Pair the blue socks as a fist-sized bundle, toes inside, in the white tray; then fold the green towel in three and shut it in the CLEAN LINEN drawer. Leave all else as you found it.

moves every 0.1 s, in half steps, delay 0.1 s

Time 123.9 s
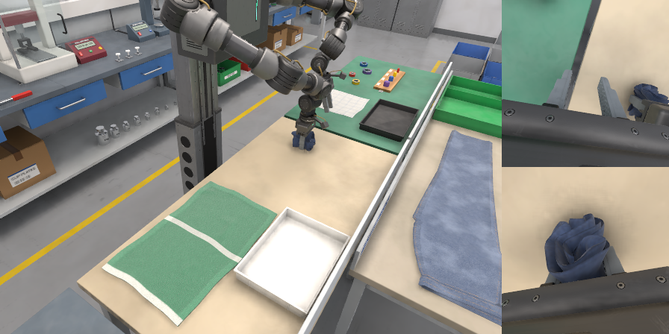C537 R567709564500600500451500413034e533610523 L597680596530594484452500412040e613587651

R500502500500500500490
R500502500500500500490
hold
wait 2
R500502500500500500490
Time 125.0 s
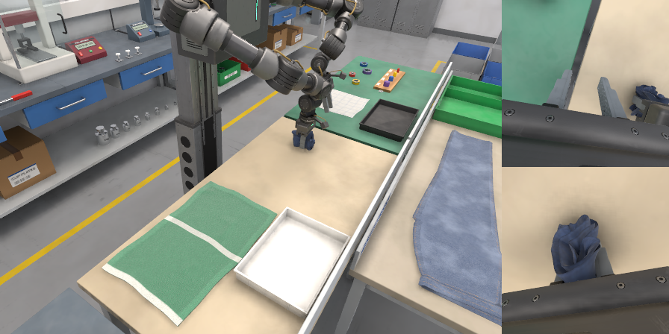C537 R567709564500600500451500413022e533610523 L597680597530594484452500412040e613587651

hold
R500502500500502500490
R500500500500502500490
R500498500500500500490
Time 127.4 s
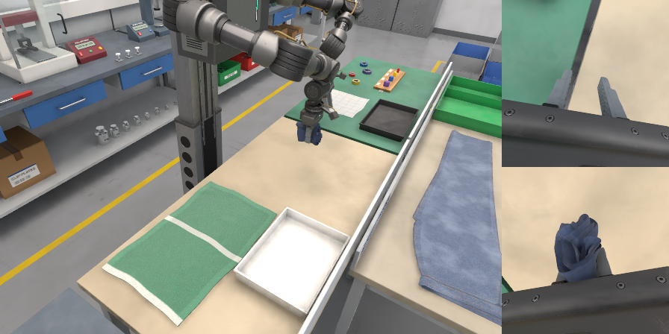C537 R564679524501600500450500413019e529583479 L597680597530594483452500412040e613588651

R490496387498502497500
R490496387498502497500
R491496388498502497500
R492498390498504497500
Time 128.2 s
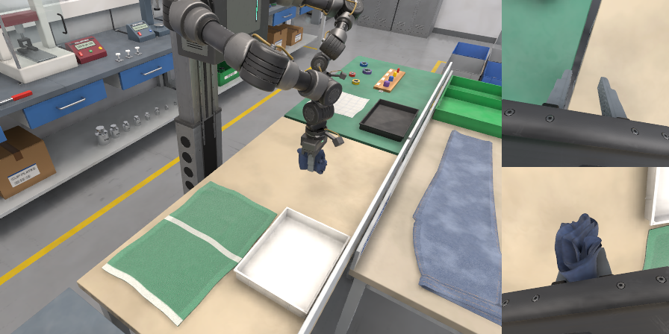C537 R560678478505600497448500415019e509578456 L597680596530594484452500412040e613588651

R491498388497502495500
R491498388497502495500
R487500391498504497500
R485506390498504497500
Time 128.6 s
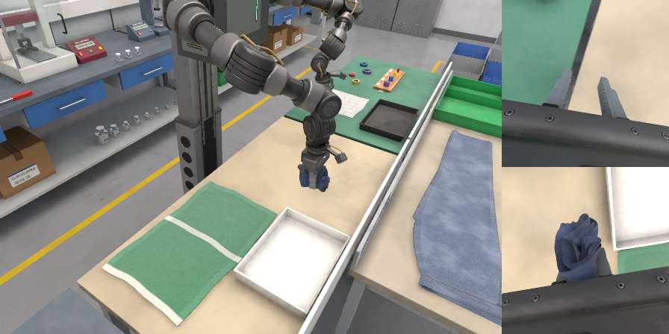C537 R558677458508600495447500415019e502577451 L597680596530594484452500412040e614588651

R483514391498502497500
R479526396497502495500
R474538400
R467554411498502497500
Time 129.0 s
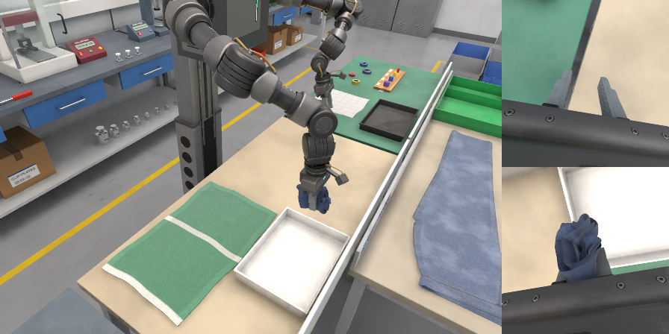C537 R555680436510599494445500416019e497578448 L597680596530594484452500412040e614588651

R464566421498502497500
R459578431
R461580442
R468574456
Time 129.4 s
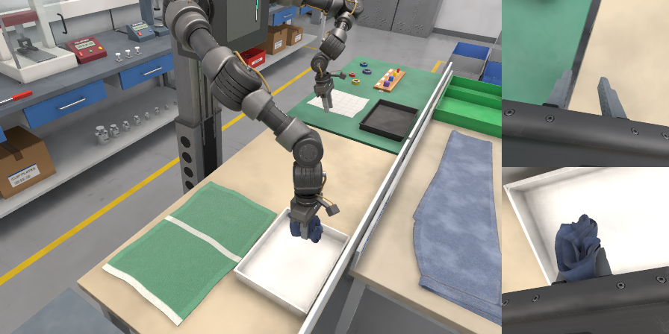C537 R547695417512599493444501417019e496592451 L597680596530594484452500412040e614587651

R480558470500500500525
R491536487
R498518497497500499540
R500506500497502499540
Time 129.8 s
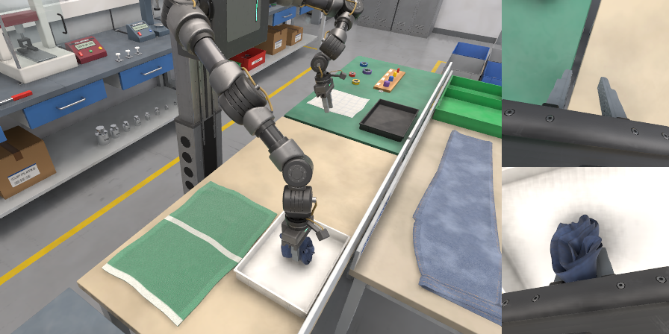C537 R543706412512599493445501417039e500602458 L597680596530594484452500412040e614587651

hold
hold
R500498500500500500505
R500486500
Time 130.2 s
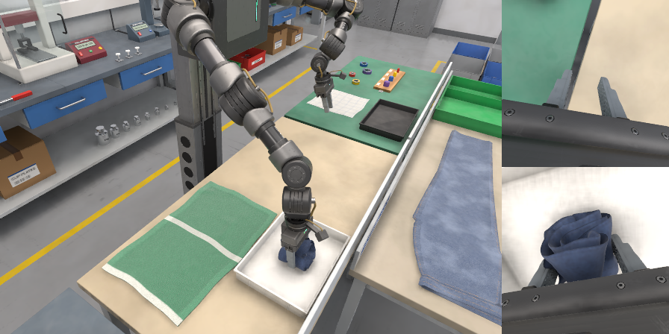C537 R543706412512599492444500417077e500602458 L597680596530594484452500412040e613588651

R500468500
R499438498
R497416502
R478408514501502502500
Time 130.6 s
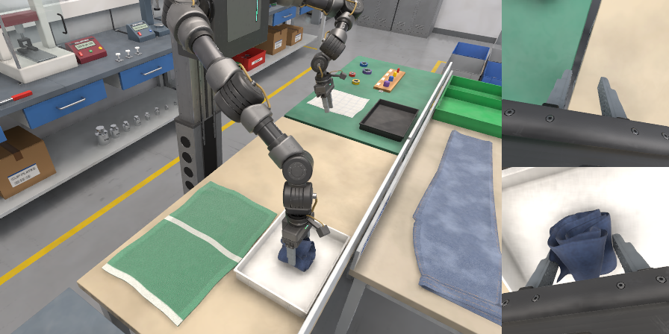C537 R543697412512599492444500417077e493591449 L597680596530594484452500412040e613588651

R461414531503502505460e430414448
R445430551505502504460e423428453
R438448565506504506461e426444465
R434470575506504506500
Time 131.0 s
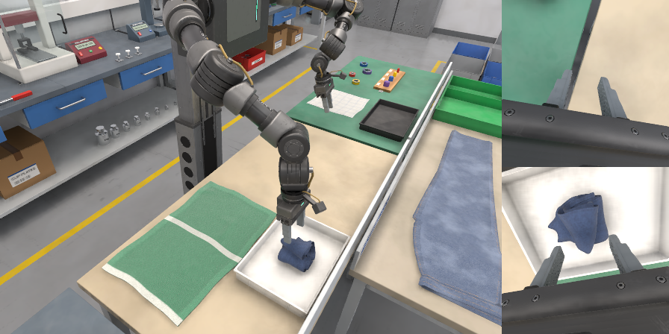C537 R535681419510599493443500418053e478576439 L597680596530594484452500412040e614588651

R433484580504504507500
R433494583
R434496585505502504500
R432498586506504506500
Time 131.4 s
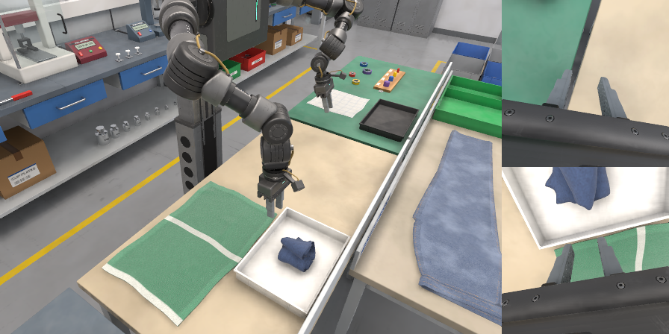C537 R522678435506600495441500419036e465573436 L597680596530594484452500412040e613588652

R434498585506504506500
R434498585504504507500e468496495
R434498585504502507500
R434496582503502505500
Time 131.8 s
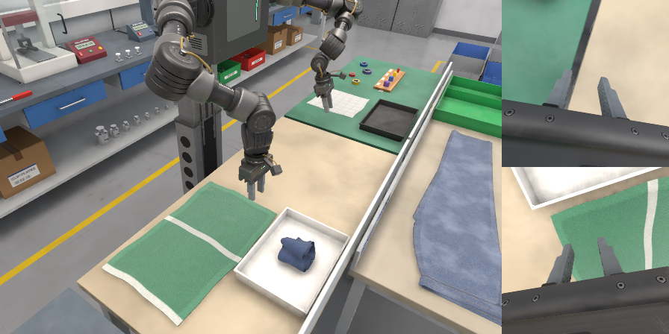C537 R508677453503600498439500421036e458573435 L597680596530594484452500412040e613588651

R438498577503504505500
R461498550
R484500520
R498500501503500501500
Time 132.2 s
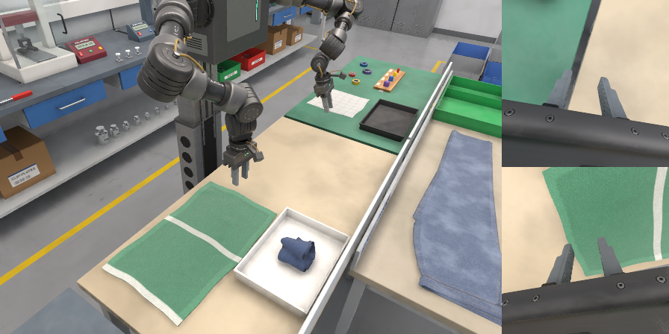C537 R498677465500600499438500422036e456575435 L597680597530594484452500412040e613588651

hold
hold
hold
R536504474497494495477
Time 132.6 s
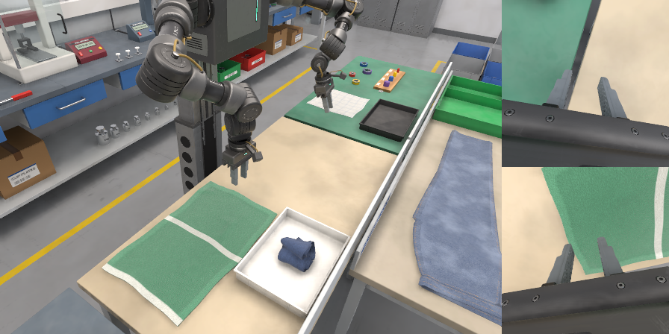C537 R498677465500600500438500422036e455575435 L597680596530594484452500412040e613588651

R573510444493488490500e527500501
R592512429493484486500e533496502
R596512427492484484500
R592510429492486484500
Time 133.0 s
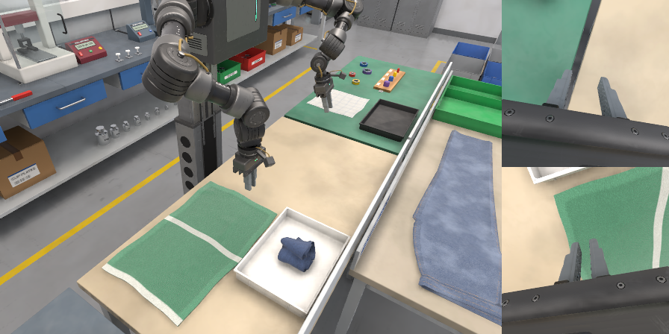C537 R512679454508600497444502417013e461575436 L597680596530594484452500412040e613587651

R591510430490486485500
R589510429490486485500
R591514430490486485500
R590524433489486488500
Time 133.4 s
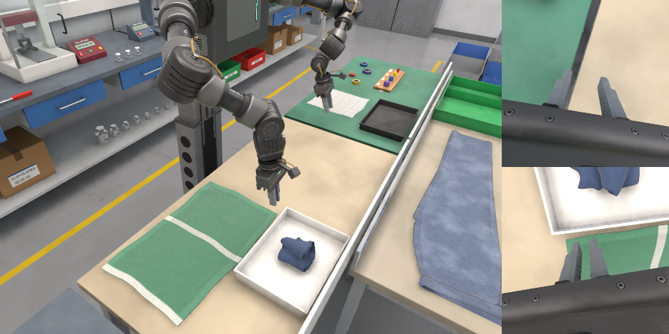C537 R530681440518598492453502412013e469577437 L597680597530594484452500412040e613588651

R588538437491488489500
R579556442494492492500
R569564452
R542544472
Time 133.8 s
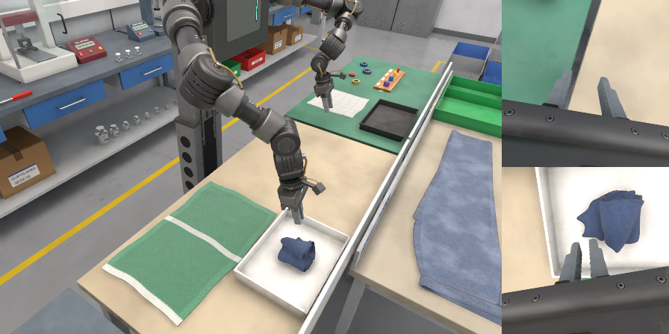C537 R547690427525596489460500408013e483586443 L597680596530594484452500412040e613588651

hold
hold
hold
hold
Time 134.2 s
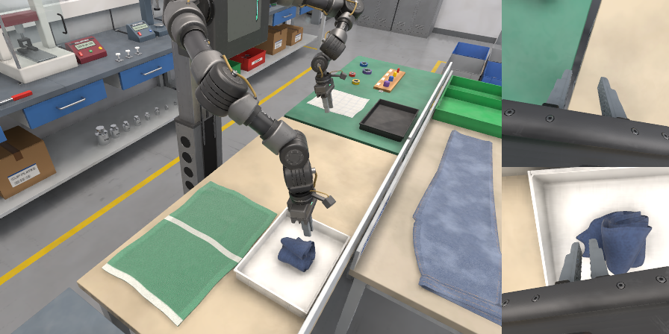C537 R551694425525596489460500408013e486588445 L598680596530594484452500412040e613588651

hold
R502502499
hold
hold
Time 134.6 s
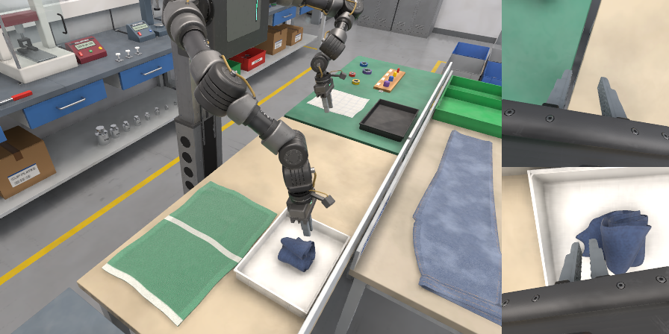C537 R551694425525596489460500409013e486588445 L597680596530594484452500412040e613588651

hold
R501520502489500505500
R506540501479500509500e540520524
R503552498476500511500
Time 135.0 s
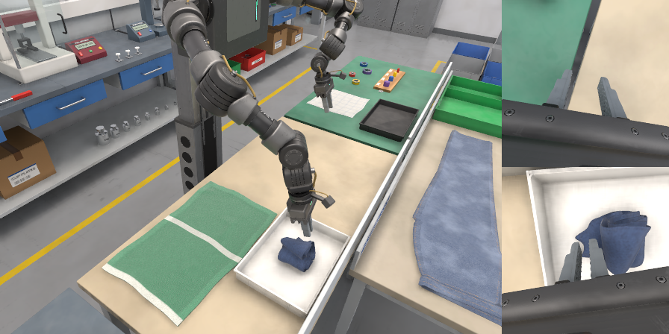C537 R551696425523596485460495409013e490591447 L597680596530594484452500412040e613588651

R499546491476500511500
R494538487
R492524484494500502500
R491514487
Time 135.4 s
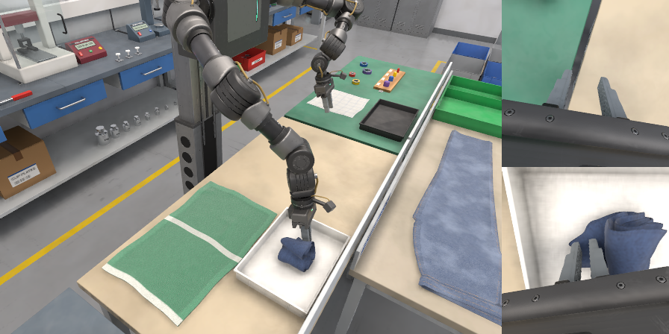C537 R551705423518595473460481410013e495596452 L598680597530594484452500412040e614588651

R497508495500500500513
R498504494
R496502491498500501525
R492502488
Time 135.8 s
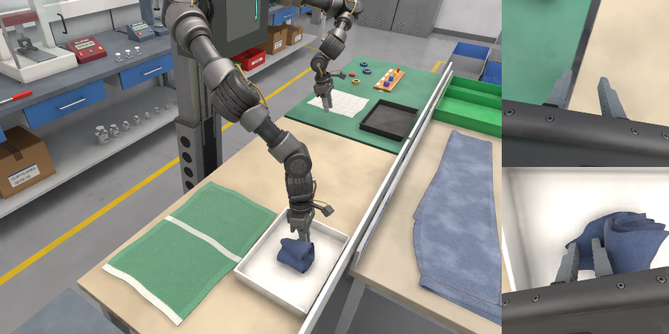C537 R550706421518594472460481410032e495597452 L597680597530594483452500412040e613588651

R492504488500500500514
R492502484
R491504487501500502514
R491502482
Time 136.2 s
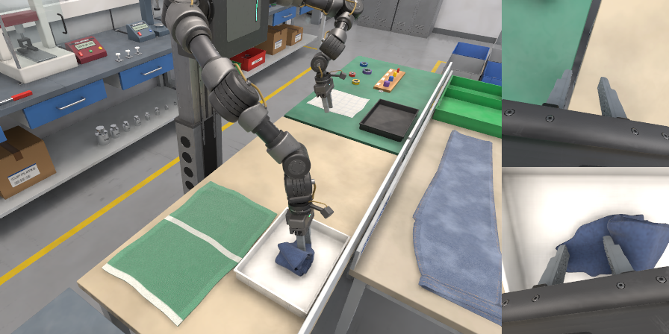C537 R549705419518594472460481410059e494596451 L597680597530594484452500412040e613588651

R493504486500498500513
R492502484
R492504488
R493504490
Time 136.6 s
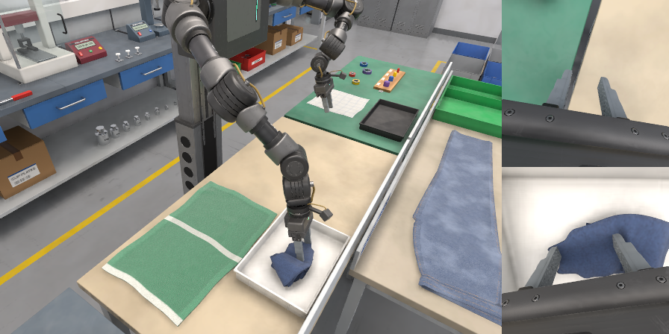C537 R548705416518594472461481410078e492596451 L597680597530594483452500412040e614588651

hold
hold
hold
hold
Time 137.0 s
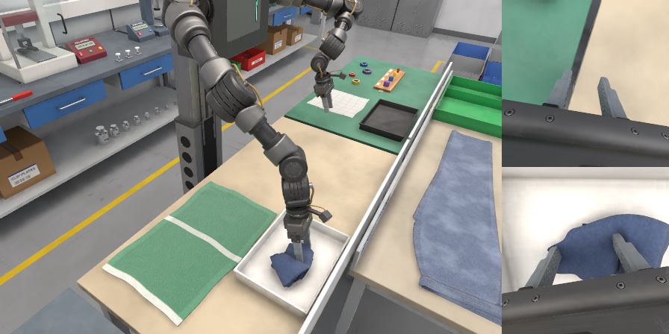C537 R548705415519594472461481410078e492596451 L597680597530594483452500412040e614588651

hold
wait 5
R496506493499500503487
R492506488499500503490
R490506485498500501490
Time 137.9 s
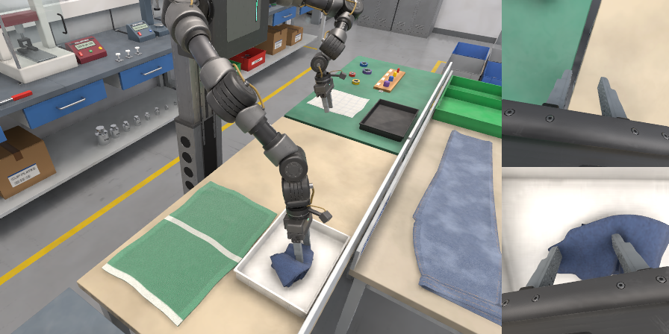C537 R547705414518594472461481410068e493597451 L597680597530594483452500412040e614588651

R493504486500500500490
R492502484500500500490
R492500484498500501490
R493498486498500501490
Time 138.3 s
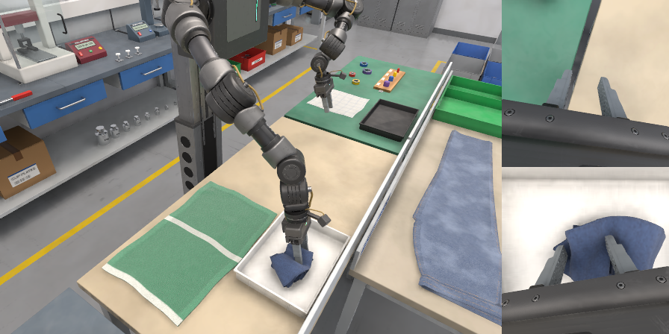C537 R545705411518594472461481410056e492597451 L597680596530594484452500412040e614588651

R494498484500500500490
R496500486500500500490
R493502486500500500490
R494502487500500500490
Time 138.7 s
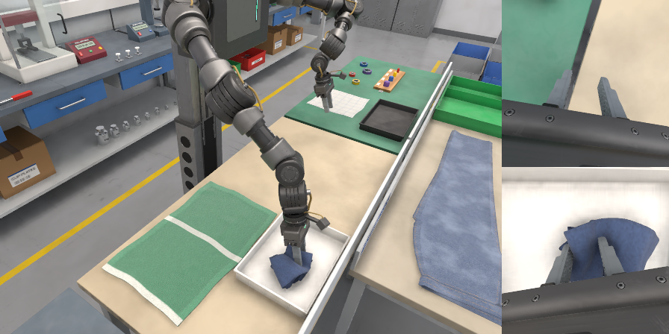C537 R544705408518594472461481410036e492598451 L597680596530594484452500412040e614588651

R493502486500502500490
R497502492500500500490
R498500497500500500490
R497492495500500500491
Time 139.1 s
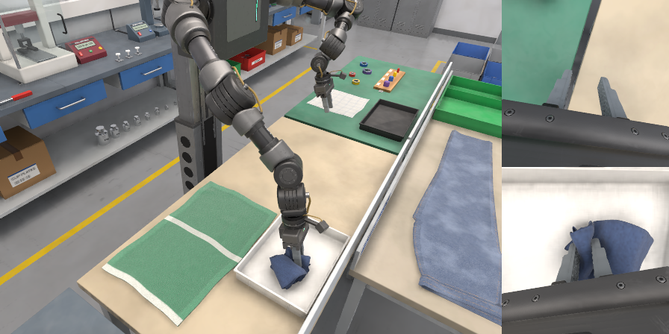C537 R543705406518594472461481410017e492598451 L597680596530594484452500412040e614588651

R496484491500500500491
R497486492500500500494
R498494497500500500494
R500500500500500500495
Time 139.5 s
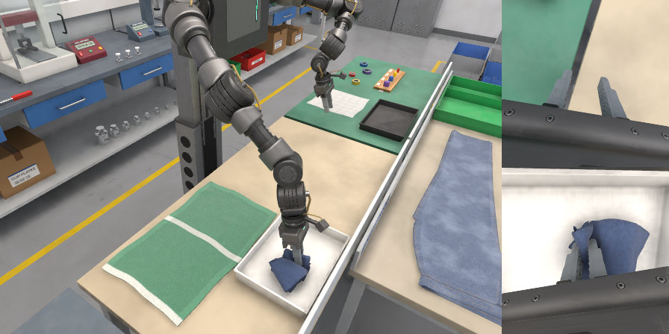C537 R543703405517594472461481410010e491596450 L597680596530594484452500412040e614588651

R500500500500500500495
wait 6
R500498500
hold
R499498498
hold
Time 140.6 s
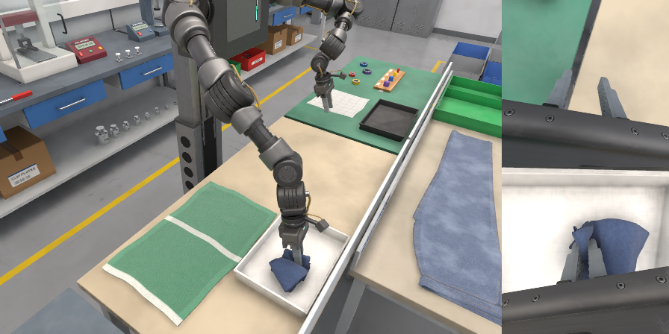C537 R543703405517594472461481410010e491596450 L597680596530594484452500412040e614588651

hold
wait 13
R498504501500500500512
R498508501499500498516
R499506498
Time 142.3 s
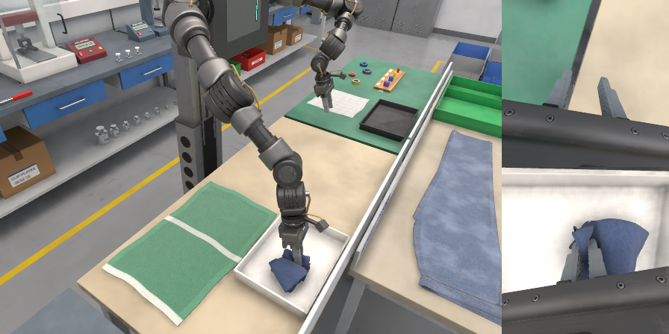C537 R543703405518594472461481410010e491597450 L597680596530594484452500412040e614588651

R497500495
R496486501
R493470507
R492452513
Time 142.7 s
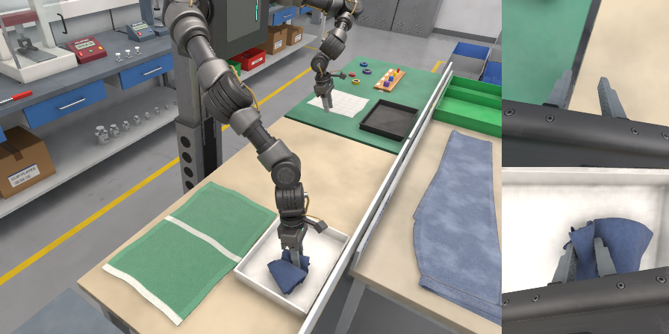C537 R542702405518594472461481410026e488594448 L597680596530594484452500412040e614588651

R488440515500500500540
R488442511504500499540
R488452501508500497530
R483468489509500496500
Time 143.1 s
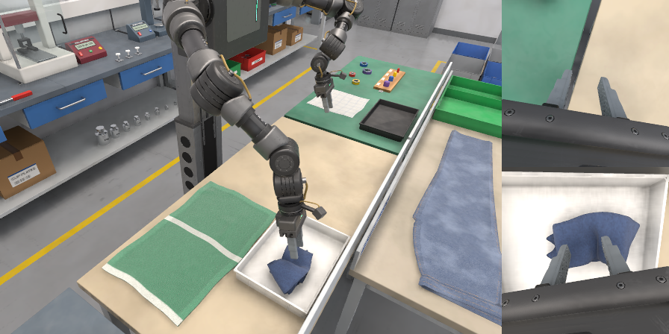C537 R540691407519594473460482410062e481584442 L597680597530594484452500412040e613588651

R476478482509500496500
R469486475509502496500
R469490475509500496500
R480494484
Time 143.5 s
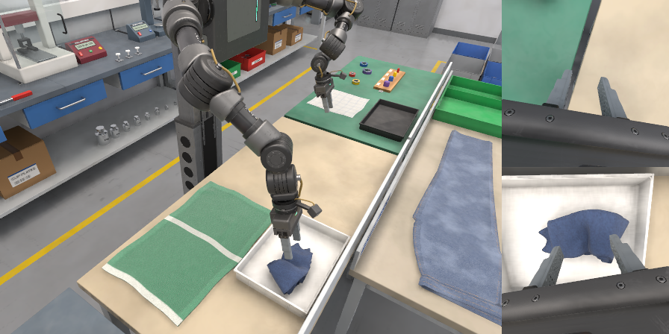C537 R535687403521595479459489409070e475582440 L597680596530594484452500412040e613588651

R494496494502500499500
hold
R501500502
hold
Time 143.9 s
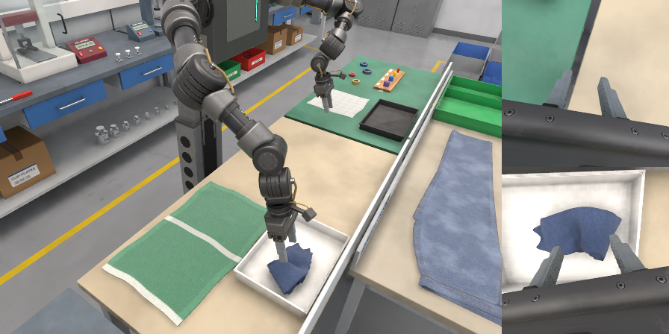C537 R533686402522596481460491409070e474582439 L597680596530594484452500412040e613588651

hold
R522510519502500499464
R547520538
R560534547504500499500
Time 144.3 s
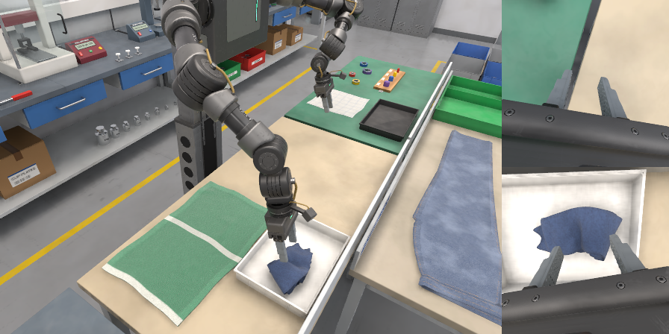C537 R536687404523596482460492409062e478583441 L597680596530594484452500412040e614588651

R552542542
R535558534503500498500
R521566524503500498500
R506560513
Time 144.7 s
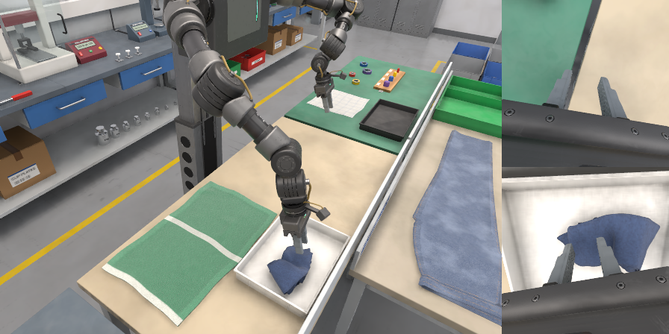C537 R545695412523596483460494409034e485590445 L598681597530594484452500412040e614588651

R502540503
R500524500
R500510500
R498504501
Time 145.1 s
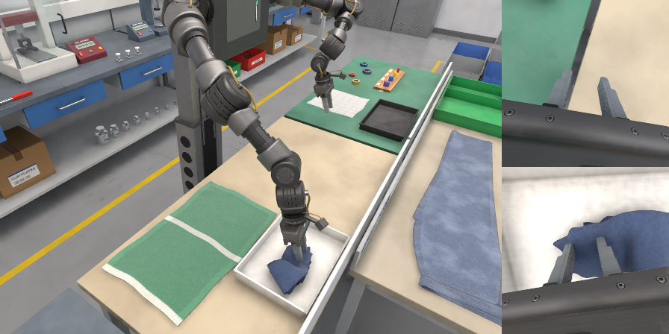C537 R546705413523596484459495409034e489598450 L597680596530594484452500412040e614588651

hold
R499502498500500500490
hold
R500502500
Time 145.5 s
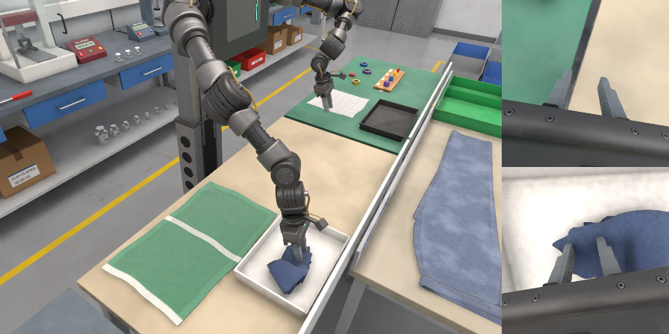C537 R546705413523596484459495409034e489598450 L597680597530594484452500412040e614588651

R501502502500500500497
hold
hold
R498500501500500500490
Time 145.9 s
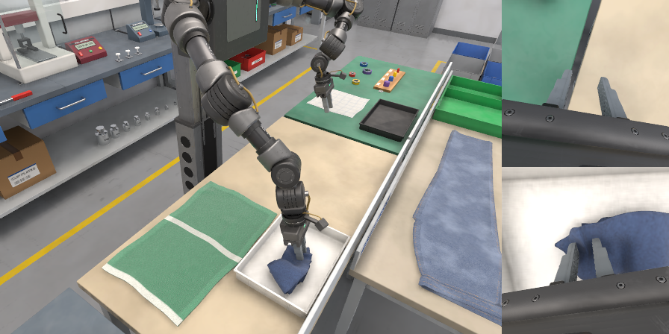C537 R546705413523596484459494409022e489598450 L597680597530594484452500412040e614588651

hold
R500502500502500499497
R500502500
R500502500500500500500
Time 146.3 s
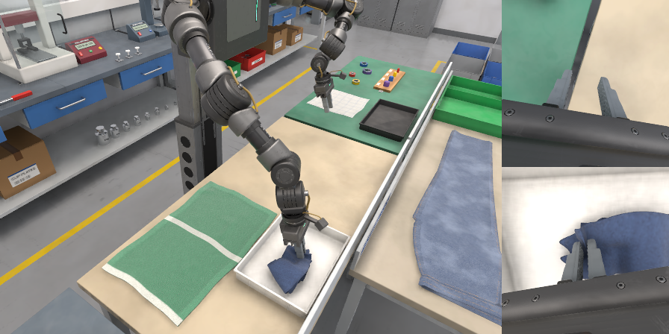C537 R546705413524596484459495409009e489598449 L597680597530594484452500412040e614588651

hold
hold
R499500498500500500495
hold
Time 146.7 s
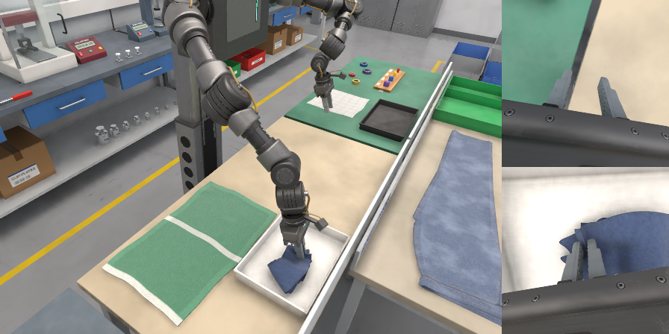C537 R546705413523596484459495409005e489598449 L597680597530594484452500412040e614588651

hold
R500502500
R500500500
R500488500
R500474500
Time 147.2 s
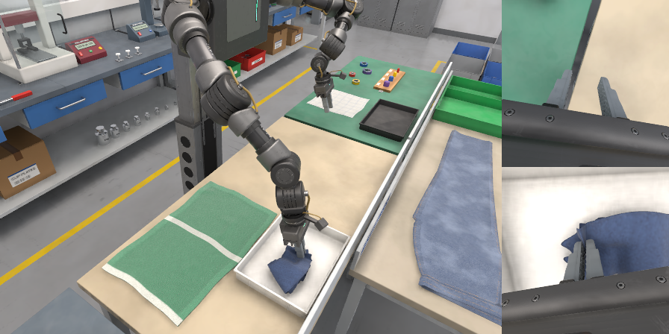C537 R546704413523596484460495409005e488597449 L597680597530594484452500412040e613588651

R498462497495500503500
R497456492491500504500e496456483
R495454489487500506500e497458485
R493454483487500506500e494462487
